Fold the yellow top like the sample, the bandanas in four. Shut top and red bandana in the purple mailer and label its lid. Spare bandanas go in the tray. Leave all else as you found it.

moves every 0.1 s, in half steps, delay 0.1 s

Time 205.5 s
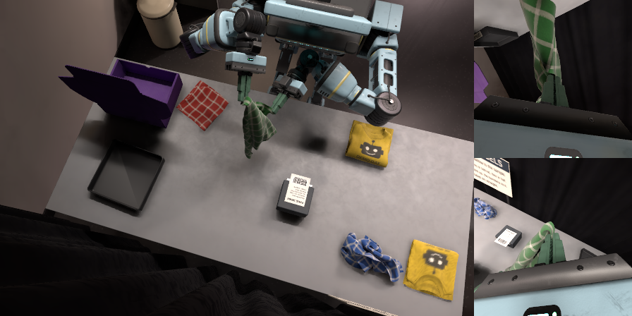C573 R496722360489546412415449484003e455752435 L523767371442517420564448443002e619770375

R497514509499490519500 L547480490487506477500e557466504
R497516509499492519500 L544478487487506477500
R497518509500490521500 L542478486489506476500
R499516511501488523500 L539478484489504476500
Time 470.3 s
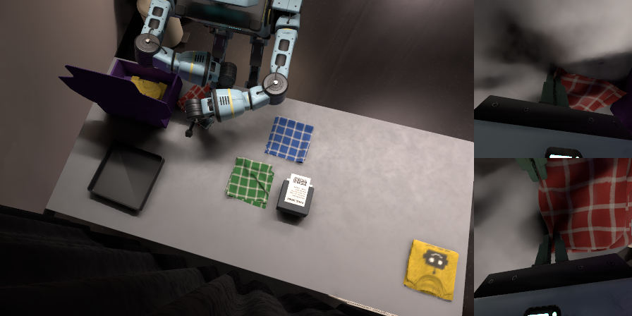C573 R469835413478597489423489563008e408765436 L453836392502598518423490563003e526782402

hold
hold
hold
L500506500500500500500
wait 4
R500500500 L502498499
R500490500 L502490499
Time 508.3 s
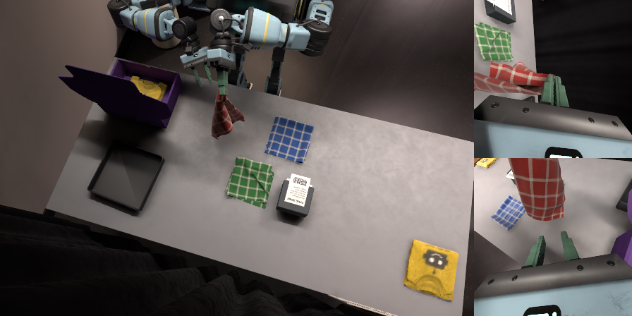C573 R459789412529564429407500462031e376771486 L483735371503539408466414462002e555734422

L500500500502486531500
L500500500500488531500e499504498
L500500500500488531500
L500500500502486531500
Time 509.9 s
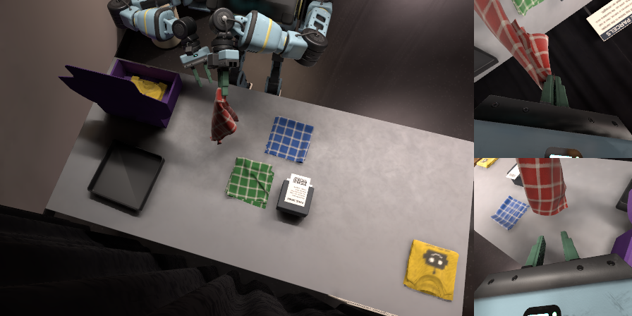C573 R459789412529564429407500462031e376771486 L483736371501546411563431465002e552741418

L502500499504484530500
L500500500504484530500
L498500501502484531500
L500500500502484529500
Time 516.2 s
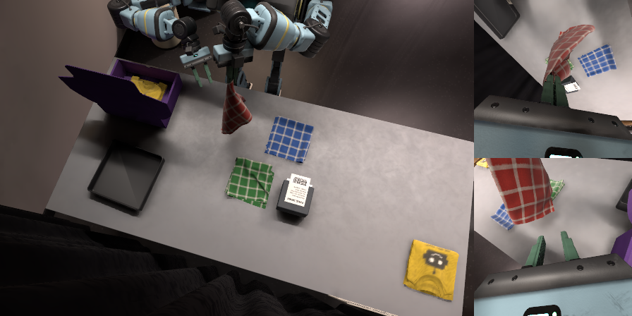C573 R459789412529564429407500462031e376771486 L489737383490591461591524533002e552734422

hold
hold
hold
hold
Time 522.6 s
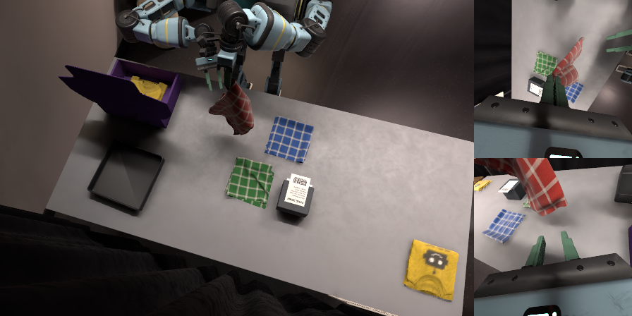C573 R466800413518551416402500479031e381777477 L486737383489591461524541588002e550735423

R472492481495470497500
R479490477495470497500
R484492473495470497500
R489492468495470495500
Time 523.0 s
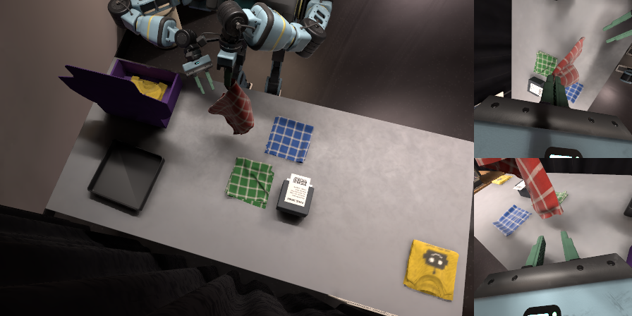C573 R460799409537548420409500458031e373777492 L486737383489591461524541588002e550735423

R492492465492470494500
R494494462492470494500
R496494462493472496500
R499494465493478496500
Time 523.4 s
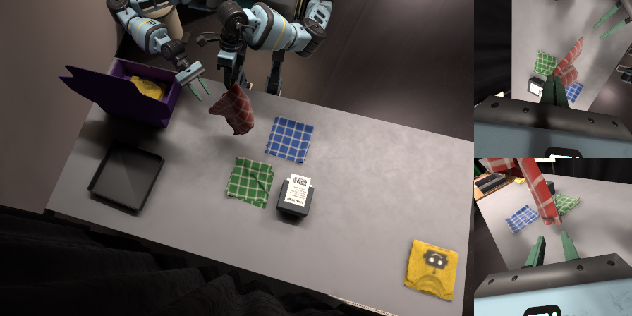C573 R458797401556542429421501439031e372776495 L486737383489591461524541588002e550735423

R501496473495484497500e506494484
R501500481497488497500e508500483
R502498491
hold
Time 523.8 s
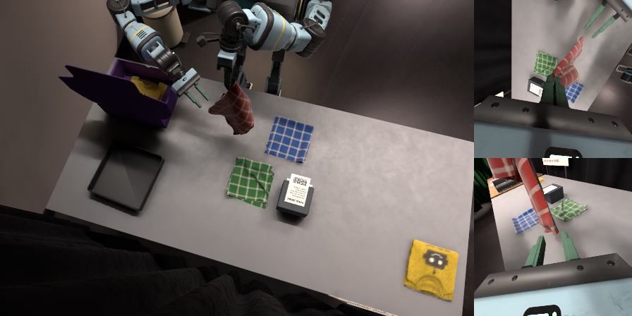C573 R457796395566538435430501428031e374774491 L486737383489591461524541588002e549735423

hold
R500500500
hold
R503502497
R507504494
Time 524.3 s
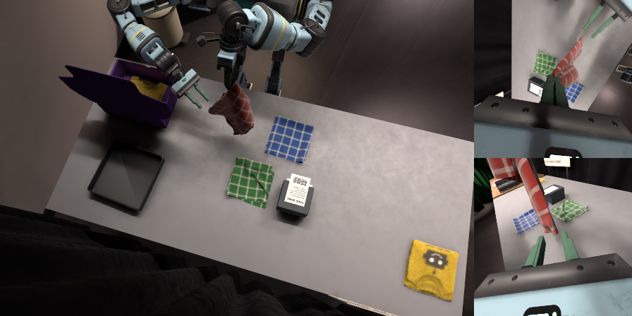C573 R458796395567538436431501428031e374775491 L486737383489591461524541588002e550735423

R510508491
R515512487
R520514482
R521514480
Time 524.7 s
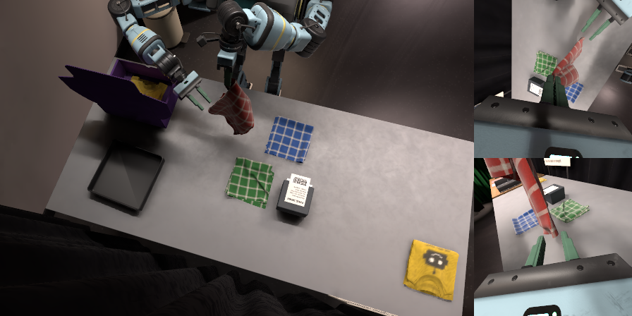C573 R460798393567538436431501428031e375775488 L486737383489591461524541588002e550735423

R521514480
R521512480
R515508486
R507504494
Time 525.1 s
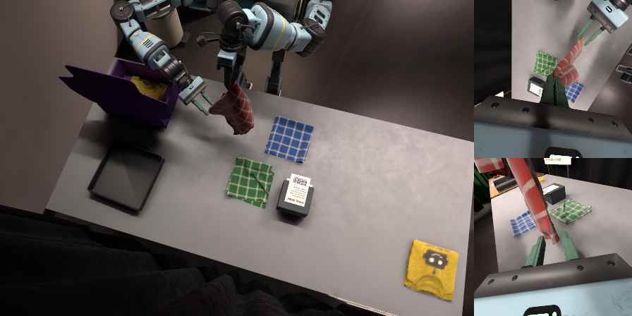C573 R464801388567538436431501428031e378775482 L486737383489591461524541588002e550735423

hold
R500500500500500500479
hold
hold
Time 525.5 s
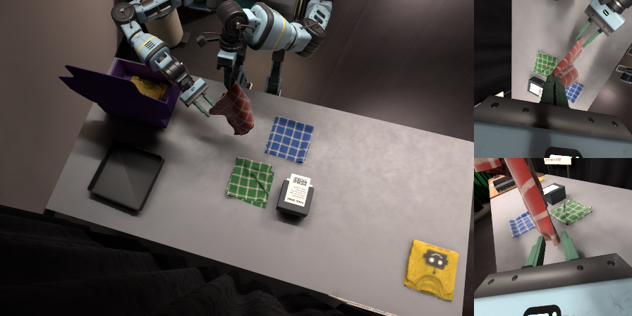C573 R465801388567538436431501428031e379776481 L486737383489591461524541588002e550735423

hold
hold
hold
R500502500500500500489
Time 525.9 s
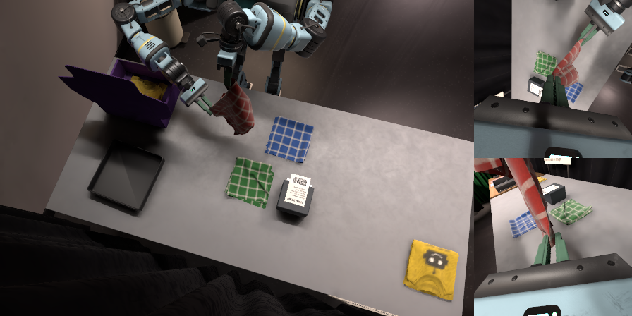C573 R465801388567538436431501428010e379776481 L486737383489591461524541588002e550735423

hold
hold
hold
hold
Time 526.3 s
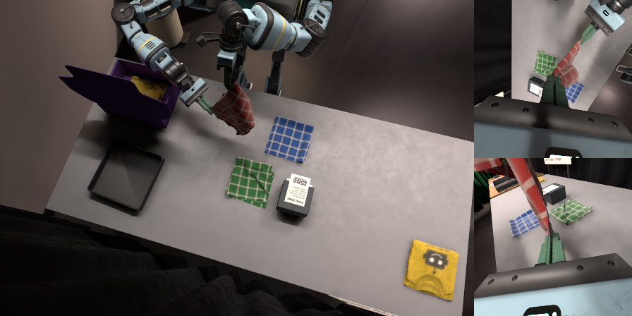C573 R465801388567538436431501428002e379776481 L486737383489591461524541588002e550735423

hold
hold
hold
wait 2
R498498501499500502500 L502502499499506498500
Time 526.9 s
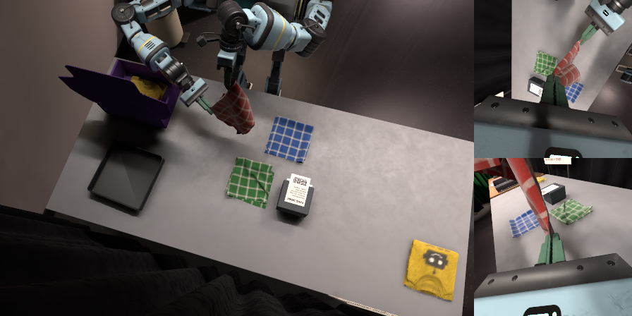C573 R465801388567538436431501428002e379776481 L486737383489591461524541588002e550735423

R496498501499500504500 L504506499498514494500
R494498502502502506500 L508510498497522490500
R494496502500502508500 L509512495497528488500e519504495
R494496502500504508500 L511514495496530487500e522498496
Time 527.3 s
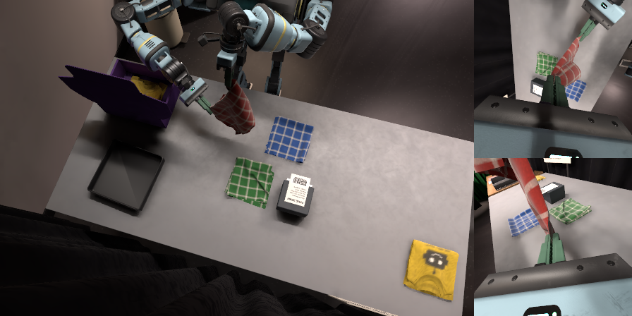C573 R465801388565539436430499428002e378775482 L487739383489591461534541585002e551735422

R494496502500504508500 L510514497496532487500e524502496
R492494502500502508500 L510514497494532487500e521504492
R493496504500502508500 L510514497496532487500
R493498504500504508500e501486502 L512514497496532487500
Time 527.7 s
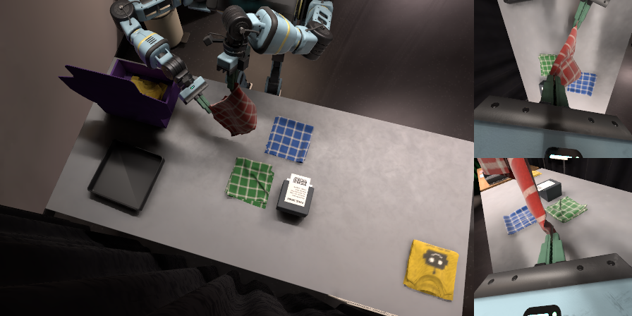C573 R463800388561543434429494430002e378772482 L489742382489591460557539573002e555736420

R494498502501504510500e502482499 L510514497496532487500
R494496502501502510500 L509516495496532487500
R494496502500502508500 L509514495496532487500
R492496502500504508500 L512514497494532487500
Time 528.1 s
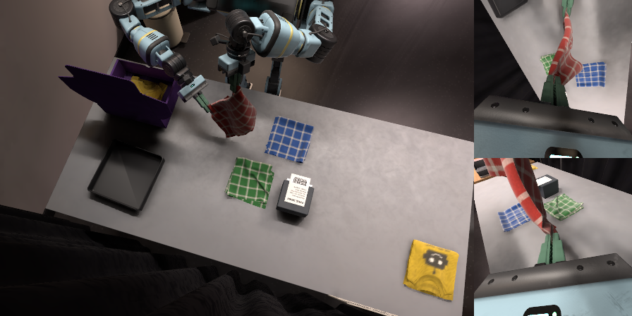C573 R462799389557548433428490432002e378769482 L491745381489591460576533555002e559738418

R493496504500504508500 L510514497494532487500
R495496504500502508500 L511514495496532487500
R494498502500502508500 L509514495496532485500
R494498502500502508500 L510514497496532485500
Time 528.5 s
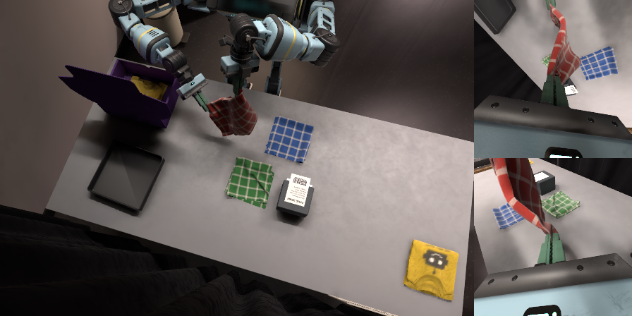C573 R460799389552551432427486433002e378768483 L493748380489591460590526534002e562740417

R493496504500504508500 L510514497496532487500e521496500
R493496504498504509500 L510514497496532487500e526492503
R494496502498502509500 L510512497494530487500e521496500
R494498500500502508500 L508510498497524490500e514502498
